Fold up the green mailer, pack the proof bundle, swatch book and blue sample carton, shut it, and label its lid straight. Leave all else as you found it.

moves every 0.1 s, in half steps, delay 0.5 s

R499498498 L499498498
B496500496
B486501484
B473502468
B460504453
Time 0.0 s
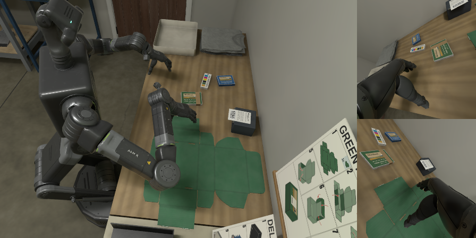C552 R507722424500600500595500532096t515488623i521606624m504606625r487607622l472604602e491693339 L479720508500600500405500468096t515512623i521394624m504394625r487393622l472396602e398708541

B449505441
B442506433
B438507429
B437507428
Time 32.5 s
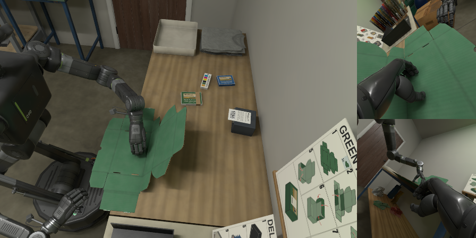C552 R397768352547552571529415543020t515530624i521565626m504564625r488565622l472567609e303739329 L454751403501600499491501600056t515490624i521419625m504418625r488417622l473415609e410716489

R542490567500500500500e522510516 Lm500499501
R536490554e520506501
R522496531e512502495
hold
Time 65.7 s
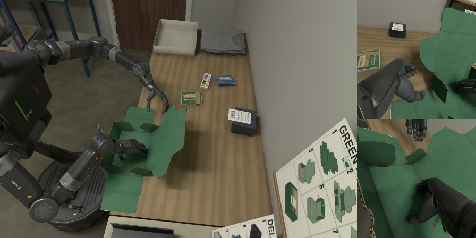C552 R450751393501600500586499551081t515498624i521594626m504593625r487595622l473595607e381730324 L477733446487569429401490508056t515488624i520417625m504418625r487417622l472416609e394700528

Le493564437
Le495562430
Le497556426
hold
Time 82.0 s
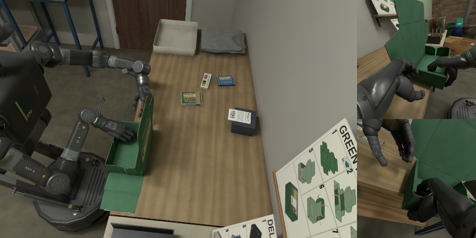C552 R439752422524596516594481472060t515509624i520585625m504582625r488578621l473579610e376741353 L454731442469586459449522583046t515482624i521422625m504421625r487422621l473421609e393713520

L509484452519538452500t500494499i500504499m500504499
L509490452518536453500t499509501i500496500m500501500e533482474
L510510454515528463500
L512534458510518475500t500506501i500497501
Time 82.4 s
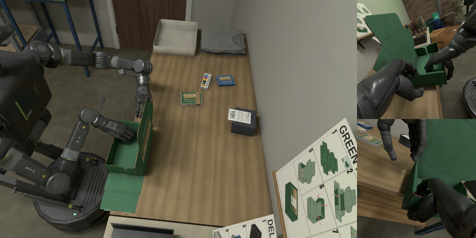C552 R439752422524596516594481472060t515509624i520585625m504582625r488578621l473579610e376741353 L455728438484595472477524594038t515479624i521427625m504424625r487426621l473424609e399711516

L508554469505510488500
L507564483
L503568492
L503568497
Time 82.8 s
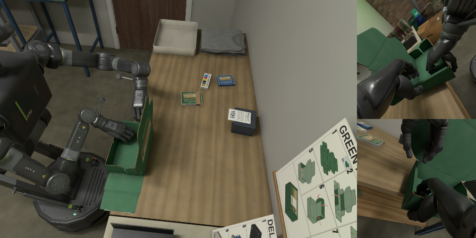C552 R439752422524596516594481472060t515509624i520585625m504582625r488578621l473579610e376741353 L458726430508599485507515599032t515475624i521429625m504427625r487426621l472424609e405708510

L503566500
L503562500
L502542499
L502520499
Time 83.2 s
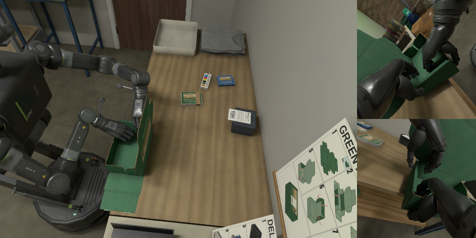C552 R439752422524596516594481472060t515509624i520585625m504582625r488578621l473579610e376741353 L460736425515598488515510598038t515480624i521427626m504427625r487426621l472424609e407711506

hold
hold
hold
hold
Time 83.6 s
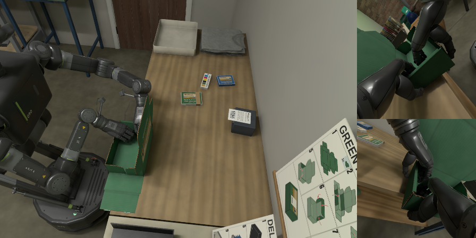C552 R439752422524596516594481472060t515509624i520585625m504582625r488578621l473579610e376741353 L460749425515598487514510598038t515480624i521427626m504427625r487426621l472424609e403716504

hold
L502498499
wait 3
L501500502503500500500t500495500i500506500m500505500r500504500l500505500
L501500502506500498500
L501500502507500499500t500495500i500506500m500505500r500504500
L501502502507500499500t500496500i500501500m500505500r500504500l500505500
L500502503508498501500t500496500m499500500r500504500l500505500
L500504503510498499500t500496500r500504500l500505500
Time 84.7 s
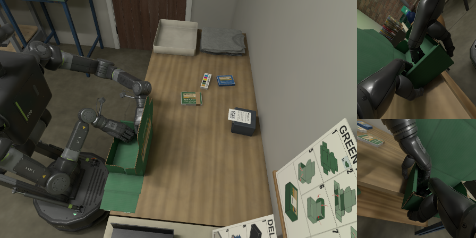C552 R439752422524596516594481472060t515509624i520585625m504582625r488578621l473579610e376741353 L460749425515598487514510598037t515479624i521427626m504427625r487426621l473424609e403716504

L500504506510500499500t501486496i500511497m500505498r500506500l499504500
L501504504510500499500t503472489i500520494m501511496r500503499
L500504506510500499500t505462482i499527491m501515495r501506498
L500504506510498499500m501513495r501506498l500502500
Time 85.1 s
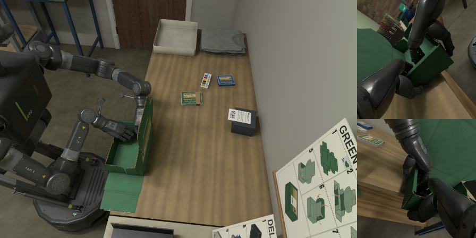C552 R439752422524596516594481472060t515509624i520585625m504582625r488578621l473579610e376741353 L461749425516598491514506599028t515474624i521430626m504432626r487432621l473431609e404716504

L500500506508500501500m500511496r501504499l500503500
L500494500510500499500t504470486i500518494m500507498l500503500
L499488496509500498500t504474487i500516494m500506499r500501500
R496508498500498503500 L499486498509500498500i500517493
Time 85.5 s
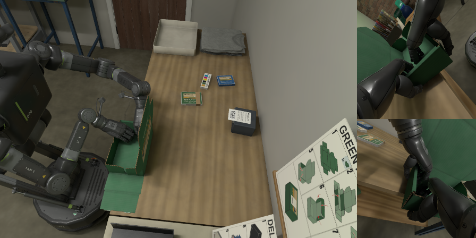C552 R439752422524596516594481472058t515509624i521582625m504582625r488578621l473579610e376741353 L461750426517598498514500599020t515469623i521433625m504434624r487436621l472435609e405714503

R488488492492488499500r500500501l500501500 L499490498t504471485i499520492m501510497l500504500
R480468486480476496500t500502500r500502501l500504500 L499496498i499521491r500501500
R480450486471464491500i500501500r500504500l500505500e535474467 L499504498
R483444493465460488500m500501500l500505500e545466472 L499508498t505473487i503519493l500502500
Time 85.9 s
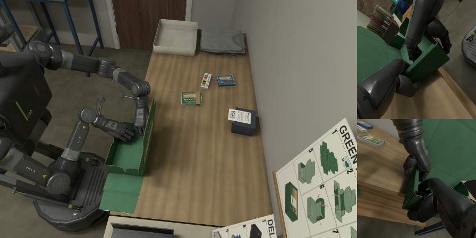C552 R439752422524596516594481472058t515509624i521582625m504582625r487578621l473579610e376741353 L461750427518598504514494599004t515460621i521441624m504441623r488440620l472438609e407713503

R490432506467464489500e554460493 Lt506470484i504520492m500510496r500501500
R496422520475472493500e555460521 Lt505472486i502518493
R503426540486482496500 Lt502478490i498514494m500507497r500500501
R508448552 Lt500474487i496516493m500508496
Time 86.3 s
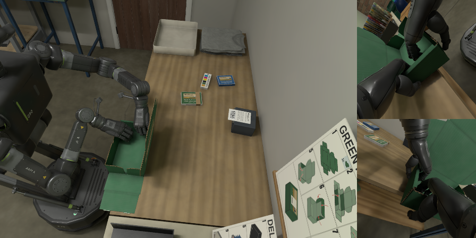C552 R437749420525596510596477483057t515510624i521582625m504582625r487579622l473582610e377741351 L461749427518598505514492599003t514460622i516442624m505442624r488441620l472442609e407713503

R507484544 Lt502471485i499518492m500509495r500502500
R504512526 Lt503469484i498519492m500510495r500503499
R501528507 Lm501510495
R497526500
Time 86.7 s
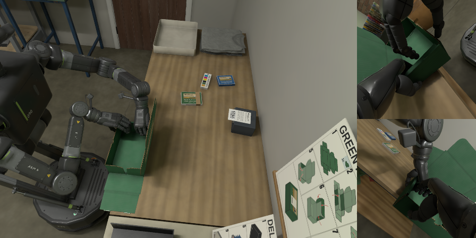C552 R436736422530595498595470509057t515511624i521582625m504583625r488583622l473585610e387734349 L461750427518598505514492599003t517461622i522442625m504443624r488442620l472443609e407713503

R497528497m500500501
R497532497m500499502 Lt502476489i500515494m500508496
R500532497 L499500498t501492497i500505498m500503499r500501500
Rm501497503 Lt500499500i500501500m500501500
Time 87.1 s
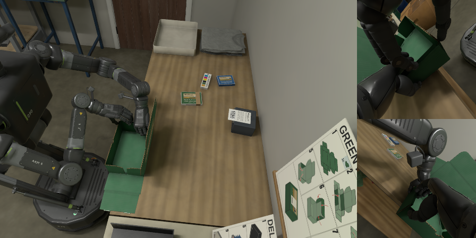C552 R438734429530595497595470511057t515511624i521582625m504583625r488583622l473585610e391731358 L461750427518598505514492599003t516461622i521442625m503442623r488442620l472443609e407713503

Rm501496504 Li500501500
Lt501499500i500501500m500500499r500499500l500499500
Rm501495504 Lt501499499i500499499m500499499r500498500l500498500
Rm501495504 Lt501503499i500496499m500496499r500495500l500495500
